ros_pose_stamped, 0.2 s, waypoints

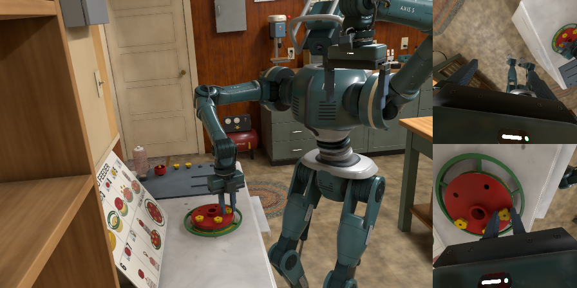R 496 -65 53, 1 0 -100, -94 35 -1, 24. L 432 318 445, 0 0 -100, 0 -100 0, 110. Base. Camera 1187 716 653, -61 -72 -34, -74 67 -8
right_pose: {position: {x: 0.4956, y: -0.0652, z: 0.0527}, orientation: {x: -0.569, y: 0.822, z: -0.001, w: 0.004}}
right_gripper: {position: 0.0243}
left_pose: {position: {x: 0.4318, y: 0.3180, z: 0.4447}, orientation: {x: -1.000, y: 0.000, z: -0.002, w: 0.000}}
left_gripper: {position: 0.1100}
base: {forward: 0.0000, left: 0.0000, turn_left: 0.000}

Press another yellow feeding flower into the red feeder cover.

right_pose: {position: {x: 0.4947, y: -0.0652, z: 0.0406}, orientation: {x: -0.570, y: 0.821, z: 0.001, w: 0.001}}
right_gripper: {position: 0.0003}
left_pose: {position: {x: 0.4347, y: 0.3181, z: 0.4437}, orientation: {x: -1.000, y: 0.000, z: 0.000, w: 0.000}}
